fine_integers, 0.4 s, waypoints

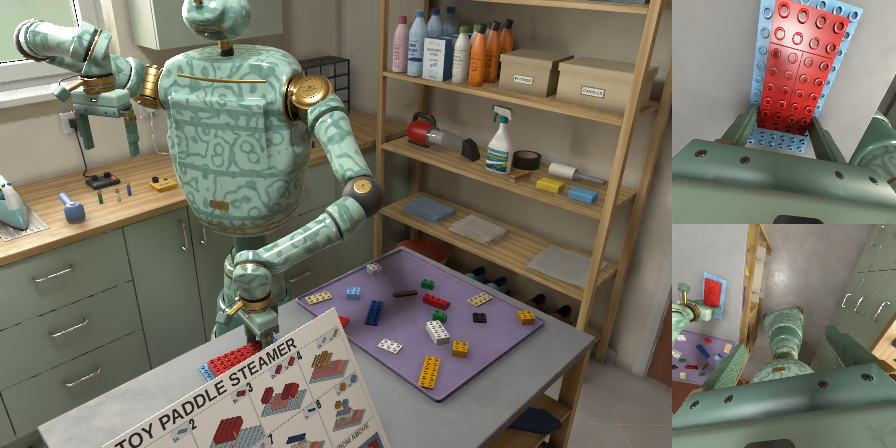R 403 -84 446, 0 0 -100, 0 -100 0, 110. L 450 263 24, -1 0 -100, -56 -83 0, 70. Base. Camera 1313 773 838, -83 -31 -45, -35 94 -1
40329,-8412,44589,31405,5,-50,11000,44963,26342,2354,29998,-9240,-71,6957,0,0,0

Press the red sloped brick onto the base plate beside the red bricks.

40248,-8433,44629,31415,6,-14,11000,42212,29191,6069,29918,-9210,42,7757,17,-12,-11
